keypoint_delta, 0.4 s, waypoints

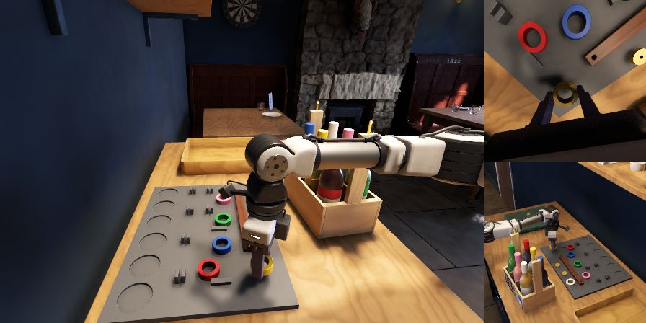R 46 375 365, 0 100 0, 35 -1 94, 44. Base. Camera 427, 1 40 92, 100 -2 0

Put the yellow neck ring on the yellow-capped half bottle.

R558375581499500508502500490 B500500500
